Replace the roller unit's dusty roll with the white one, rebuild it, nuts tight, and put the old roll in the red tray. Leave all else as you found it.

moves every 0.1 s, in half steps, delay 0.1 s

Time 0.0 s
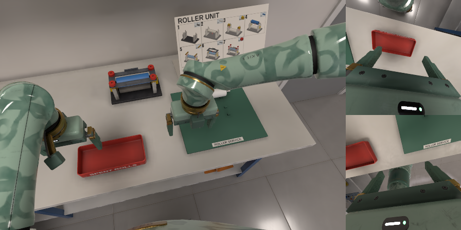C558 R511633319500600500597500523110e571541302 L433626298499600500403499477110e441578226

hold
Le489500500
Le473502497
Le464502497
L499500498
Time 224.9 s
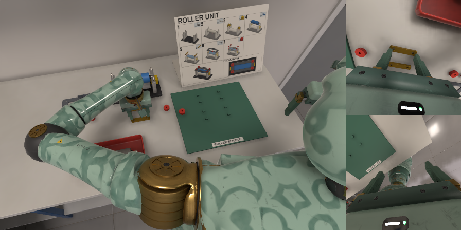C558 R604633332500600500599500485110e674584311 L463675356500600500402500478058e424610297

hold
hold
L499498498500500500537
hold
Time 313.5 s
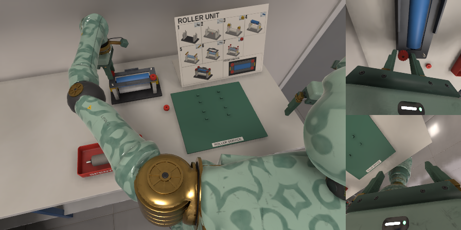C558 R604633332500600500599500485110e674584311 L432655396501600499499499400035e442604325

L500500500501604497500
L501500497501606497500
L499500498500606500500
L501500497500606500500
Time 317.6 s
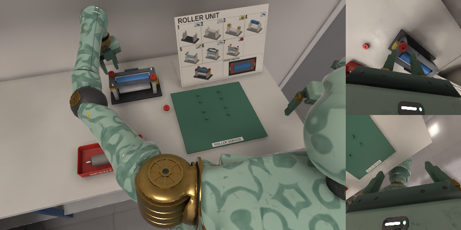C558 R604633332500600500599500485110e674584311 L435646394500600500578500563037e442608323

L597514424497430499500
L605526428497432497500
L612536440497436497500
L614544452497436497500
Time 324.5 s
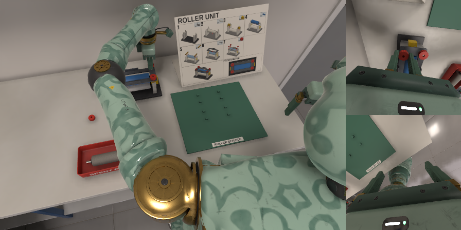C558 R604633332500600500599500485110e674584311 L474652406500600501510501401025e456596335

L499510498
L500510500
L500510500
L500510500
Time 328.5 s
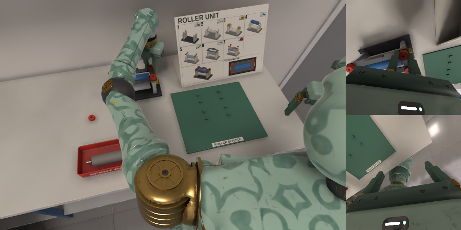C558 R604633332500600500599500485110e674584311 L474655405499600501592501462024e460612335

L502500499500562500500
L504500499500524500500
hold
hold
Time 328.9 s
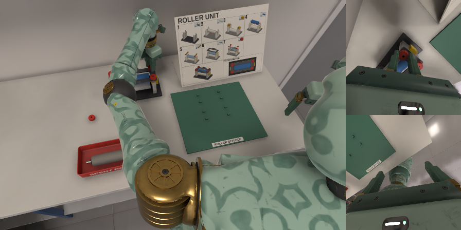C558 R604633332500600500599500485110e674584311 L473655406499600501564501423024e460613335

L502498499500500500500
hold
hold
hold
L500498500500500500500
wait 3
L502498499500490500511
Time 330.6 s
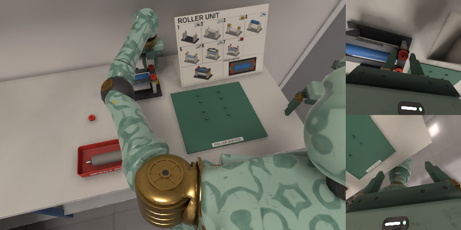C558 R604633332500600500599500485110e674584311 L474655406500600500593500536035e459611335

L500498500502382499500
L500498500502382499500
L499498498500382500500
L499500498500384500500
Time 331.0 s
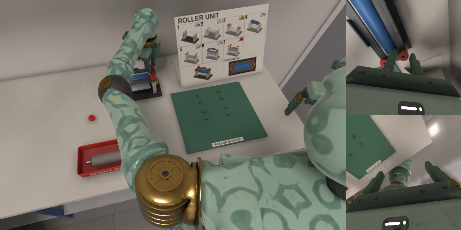C558 R604633332500600500599500485110e674584311 L474655406500600501530499595035e458609335

L500498500500382500500
L500498500502382499500e494482500
L499500498502384499500
L499498498500384500500
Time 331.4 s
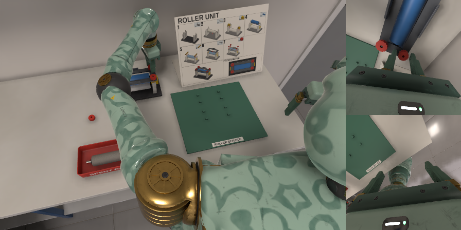C558 R604633332500600500599500485110e674584311 L474655406499600501446499584035e457606335

L501498497500382500500
L502498499500382500500
L499500498502382499500
L499498498502384499500
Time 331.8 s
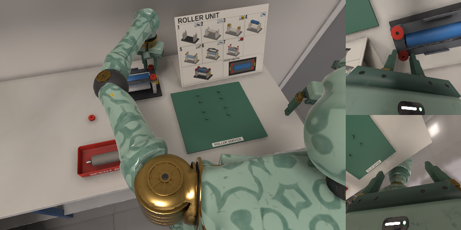C558 R604633332500600500599500485110e674584311 L474655406499600500401499511035e457604335

L499498498502384499500
L500498500500382500500
L500498500500382500500
L500500500502392499500
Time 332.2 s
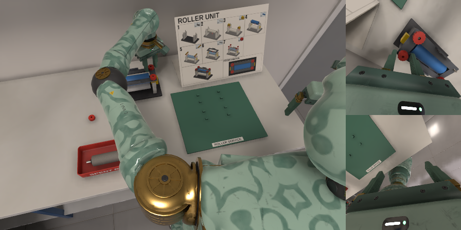C558 R604633332500600500599500485110e674584311 L474655406499600500429499430035e456601335

L499500498502432499500
L499498498500476500500
hold
hold
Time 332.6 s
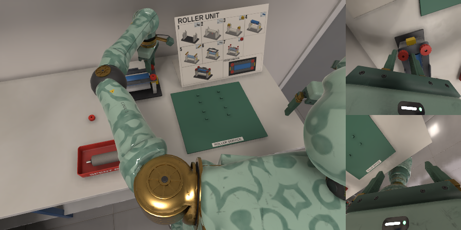C558 R604633332500600500599500485110e674584311 L474655405499600500474500404035e456600335

L499498498500546500465
L499498498500592500500
L499500498500610500500e500506500
L499500498500608500500
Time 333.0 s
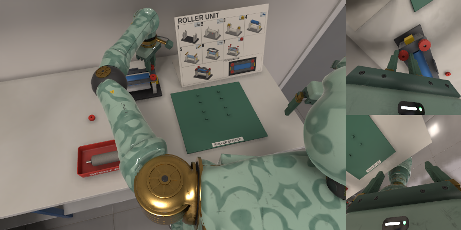C558 R604633332500600500599500485110e674584311 L474655406499600500443500418026e456601335

L499500498498608501500
L499500498498610501500
L499500498498608501500
L499500498498608501500
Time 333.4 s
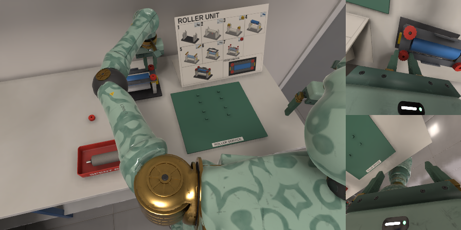C558 R604633332500600500599500485110e674584311 L474655406499600501401499486025e456603335

L499500498498608501500
L499500498498608501500
L499500498500610500500
L499500498500610500500
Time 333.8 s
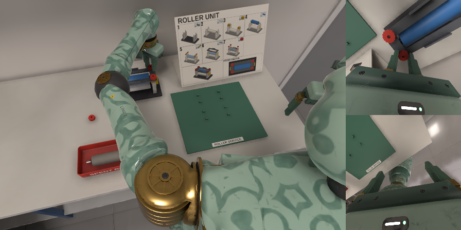C558 R604633332500600500599500485110e674584311 L474655406499600501422499563025e457606335

L499500498498610501500
L499500498498610501500
L499500498500608500500
L499500498500608500500
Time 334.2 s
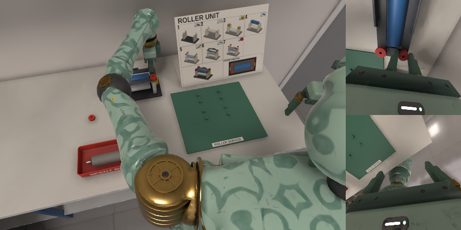C558 R604633332500600500599500485110e674584311 L474655406500600501493499600025e458608335

L499500498498608501500
L500500500498610501500e504504500
L500500500500610500500
L499500498500608500500
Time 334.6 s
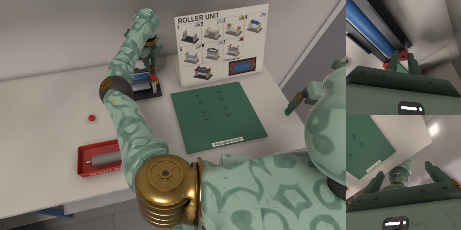C558 R604633332500600500599500485110e674584311 L474655406500600501568499573025e458610335

L499500498498608501500
L500500500498610501500
L502500499500608500500
L500500500500608500500
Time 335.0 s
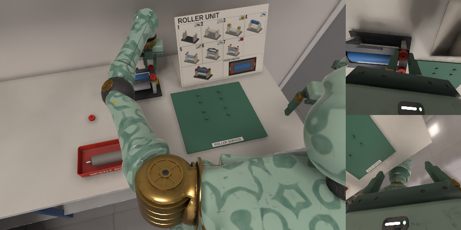C558 R604633332500600500599500485110e674584311 L474655406500600500600500500025e460612335

L502500499500608500500
L502500499500602500500
L502500499500562500500
L502500499500522500500
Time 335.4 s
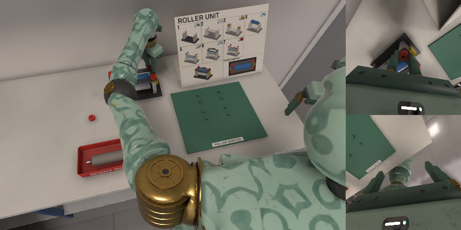C558 R604633332500600500599500485110e674584311 L474655406500600500570500428025e461614335

L502500499500504500500
hold
L502500499500492500510
L500500500500450500500
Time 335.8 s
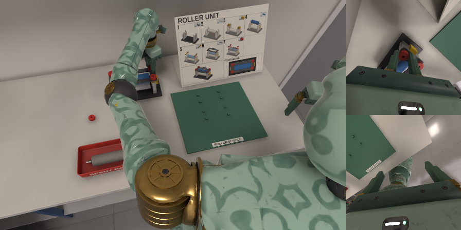C558 R604633332500600500599500485110e674584311 L474655406500600500562500422025e461614335

L499498498500406500500
L497498499502386499500
L499498498503384501500
L499498498500384500500
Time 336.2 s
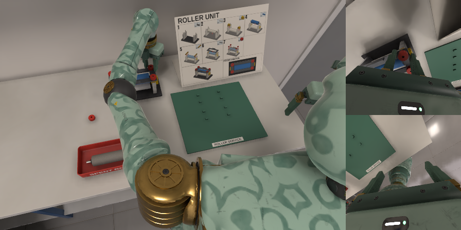C558 R604633332500600500599500485110e674584311 L474655406500600500595500469035e460613335

L500498500500382500500e493484498
L500498500500382500500
L499498498502382499500
L499500498502384499500
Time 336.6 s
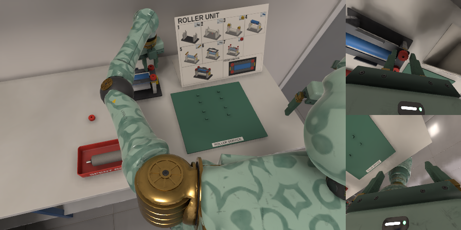C558 R604633332500600500599500485110e674584311 L474655406500600500584500554035e459610335

L500500500500384500500
L500498500500382500500
L499498498500384500500
L499498498500382500500
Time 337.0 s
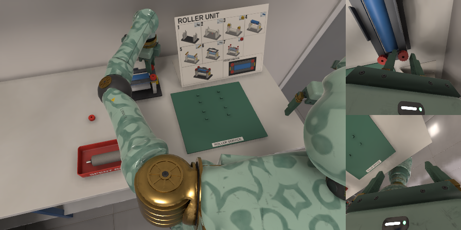C558 R604633332500600500599500485110e674584311 L474655406500600501512499599035e458608335

L499498498500384500500
L499500498500382500500
L500500500502382499500
L502498499502384499500
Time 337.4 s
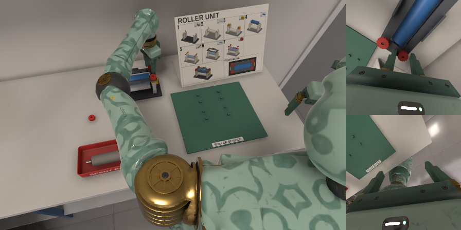C558 R604633332500600500599500485110e674584311 L473655406499600500431499572035e457606335

L501498497500384500500e498484501
L499498498500384500500
L500498500502384499500
L499498498502384499500
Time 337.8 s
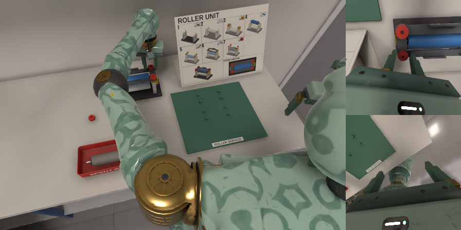C558 R604633332500600500599500485110e674584311 L474655406499600500400499492035e457603335

L499498498500384500500
L499500498500382500500
L500498500502390499500
L500498500502432499500
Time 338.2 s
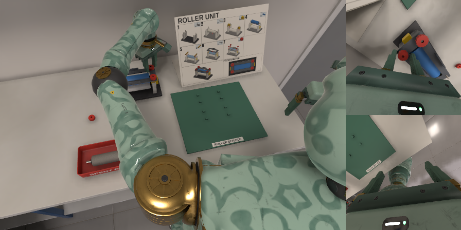C558 R604633332500600500599500485110e674584311 L474655406499600500443499418035e456601335

L499498498500476500500
hold
hold
L500500500500548500464
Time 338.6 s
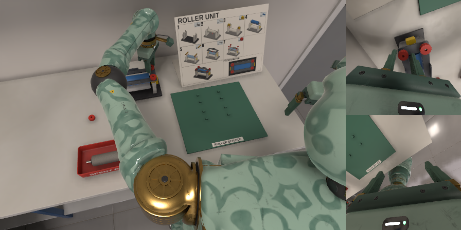C558 R604633332500600500599500485110e674584311 L473655405499600500471500404035e456600335

L500500500500592500500
L501500497500608500500e498506501
L499500498500610500500
L499500498498610501500
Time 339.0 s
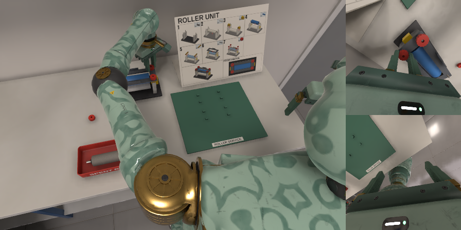C558 R604633332500600500599500485110e674584311 L474655406499600501425500434024e456602335

L499500498498608501500
L499500498498610501500
L499500496498608501500
L499500496498608501500
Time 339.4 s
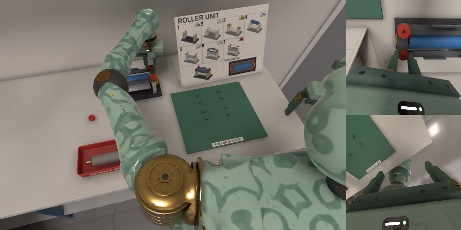C558 R604633332500600500599500485110e674584311 L474655406500600501400499510024e457604335

L499500496498610501500
L497500497498608501500
L497500497499610503500
L497500499499608503500
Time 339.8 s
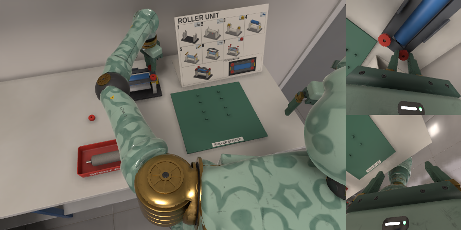C558 R604633332500600500599500485110e674584311 L474655406500600501439499580024e457607335

L497500499499608503500
L497500499499608503500
L497500499499610503500
L496500500501610502500e501502504
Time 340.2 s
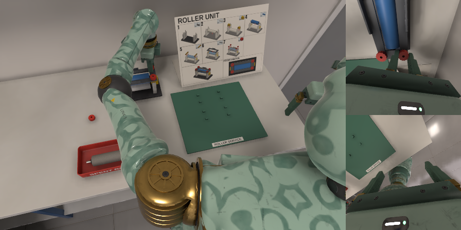C558 R604633332500600500599500485110e674584311 L474655405500600501516499599024e458609335

L497500499501608502500
L498500501501608502500
L498500501501608502500
L498500501501610502500
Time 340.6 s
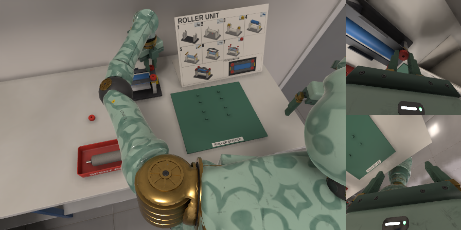C558 R604633331500600500599500485110e674584311 L474655405500600501589499546024e459611335

L498500501501608502500
L498500501501610502500
L499500503499610503500
L501500502498608501500
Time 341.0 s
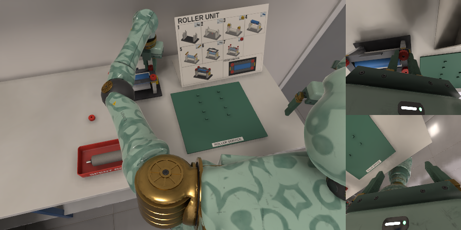C558 R604633332500600500599500485110e674584311 L474655405500600501597500476024e459613335

L501500502500602500500
L501500502500562500500
L500500500500522500500
hold
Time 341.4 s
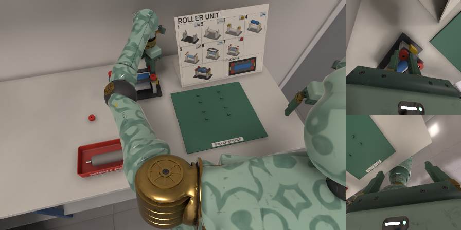C558 R604633331500600500599500485110e674584311 L473655405500600500561500421024e461614335

L503500501500500500500
L503500501500492500511
L503500501500450500500
L500500500500406500500
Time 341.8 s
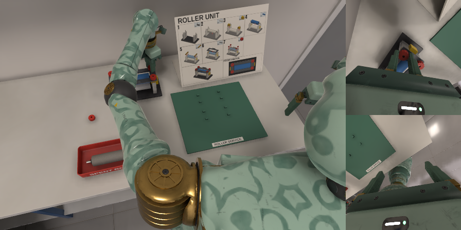C558 R604633331500600500599500485110e674584311 L473655405500600500561500421035e461614335

L499498498502388499500
L499496498502386499500
L501498497500384500500
L501500497500384500500
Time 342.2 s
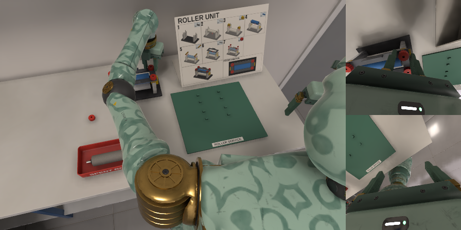C558 R604633332500600500599500485110e674584311 L474655406500600501599500486035e460613335

L500500500500382500500
L500498500500382500500e494484500
L499498498500384500500
L499498498501384502500
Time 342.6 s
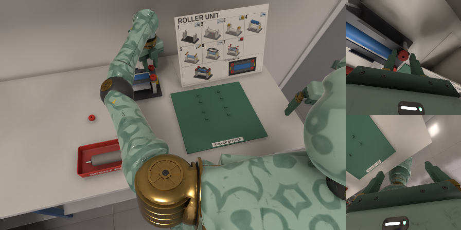C558 R604633332500600500599500485110e674584311 L474656406500600501574500567035e459610335

L500498500500386500500
L499498498502382499500
L499498498502384499500
L499498498500384500500
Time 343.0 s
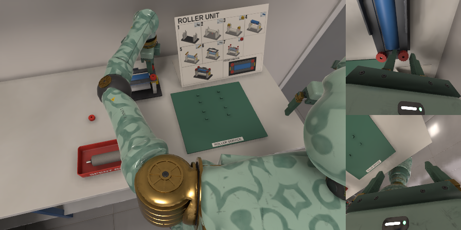C558 R604633332500600500599500485110e674584311 L474655405499600501495499600035e457608335

L500500500500382500500
L500500500500384500500
L499498498500384500500
L501498497502384499500
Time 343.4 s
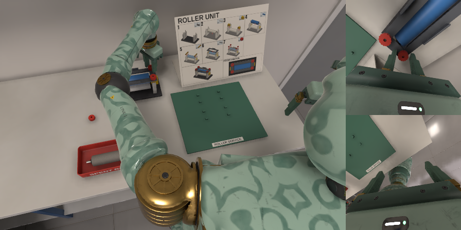C558 R604633332500600500599500485110e674584311 L473656406499600501420499560035e457606335

L499498498502384499500
L499498498500384500500e498482501
L500500500500384500500
L500498500502386499500
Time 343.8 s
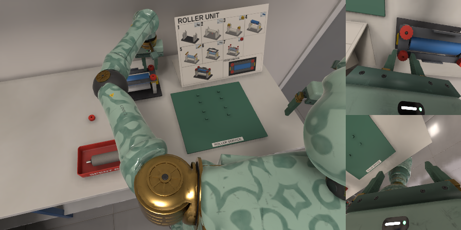C558 R604633332500600500599500485110e674584311 L474656405499600500403499476035e456603335

L499498498502384499500
L499498498502392499500
L499500498500434500500
L500498500500476500500
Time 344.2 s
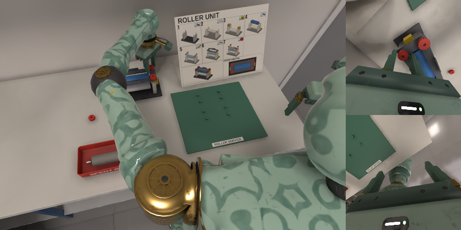C558 R604633332500600500599500485110e674584311 L473656405499600500459500409035e456600335

L502498499
hold
L499500498500508500465
L500500500500546500500
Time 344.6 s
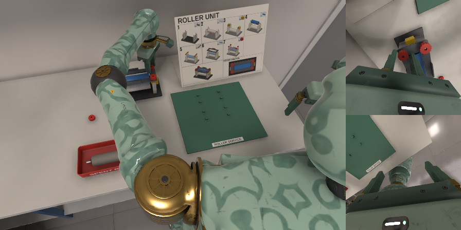C558 R604633332500600500599500485110e674584311 L474655405499600500464500407035e456600335

L500498500500584500500
L499498498500602500500
L499498498498606501500
L499498498498606501500
